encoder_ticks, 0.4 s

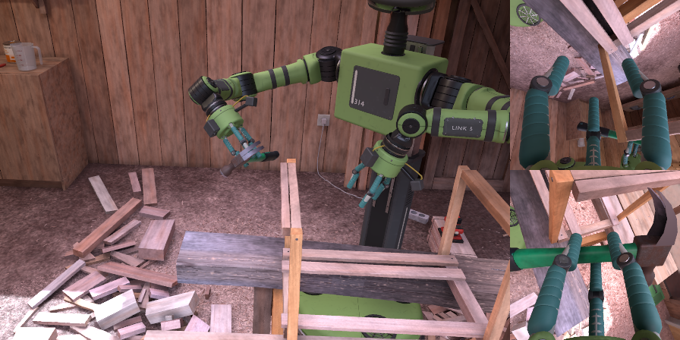R joints 70 37 -57 76 117 -78 60, 548 -75 329, -5 81 -58, 48 53 70, 35. L joints 109 68 -109 134 94 -64 10, 387 174 264, 16 -31 -94, 82 57 -5, 68. Torso joints 710. Camera 1226 660 833, -60 -64 -48, -74 68 2
2849,2473,1401,2914,3374,1157,2734,35,3288,2819,809,3569,3114,1320,2160,68,710

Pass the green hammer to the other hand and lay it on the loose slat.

2751,2496,1514,3015,3516,1228,2719,0,3313,2862,927,3551,3270,1401,2005,68,710
